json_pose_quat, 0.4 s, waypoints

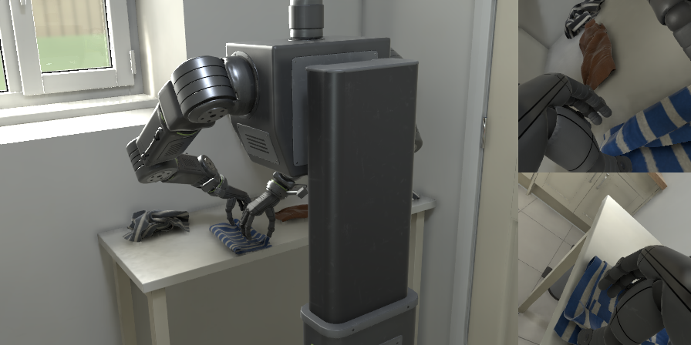R 372 -77 834, 1 7 -100, 18 98 7, 45, tips 12 11 105, 17 68 105, 3 68 106, -11 68 102, -24 70 92. L 504 -97 834, 1 -11 -99, -6 99 -11, 45, tips 13 -11 105, 18 -68 106, 3 -68 106, -11 -68 102, -23 -70 92. Base. Camera -807 645 1420, 82 -50 -29, -53 -85 -3
{"right": {"position": [0.372, -0.077, 0.834], "rotation": [0.003, 0.088, 0.995, 0.036], "gripper": 0.045, "thumb": [0.012, 0.011, 0.105], "index": [0.017, 0.068, 0.105], "middle": [0.003, 0.068, 0.106], "ring": [-0.011, 0.068, 0.102], "little": [-0.024, 0.070, 0.092]}, "left": {"position": [0.504, -0.097, 0.834], "rotation": [0.002, -0.032, 0.998, -0.055], "gripper": 0.045, "thumb": [0.013, -0.011, 0.105], "index": [0.018, -0.068, 0.106], "middle": [0.003, -0.068, 0.106], "ring": [-0.011, -0.068, 0.102], "little": [-0.023, -0.070, 0.092]}, "base": [0.000, 0.000, 0.000]}

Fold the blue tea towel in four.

{"right": {"position": [0.373, -0.071, 0.836], "rotation": [-0.001, 0.084, 0.996, 0.008], "gripper": 0.043, "thumb": [0.012, 0.012, 0.105], "index": [0.018, 0.066, 0.105], "middle": [0.003, 0.066, 0.106], "ring": [-0.011, 0.067, 0.102], "little": [-0.024, 0.068, 0.092]}, "left": {"position": [0.504, -0.092, 0.835], "rotation": [0.001, -0.032, 0.997, -0.072], "gripper": 0.043, "thumb": [0.013, -0.012, 0.105], "index": [0.018, -0.066, 0.106], "middle": [0.003, -0.067, 0.106], "ring": [-0.011, -0.067, 0.102], "little": [-0.023, -0.069, 0.092]}}
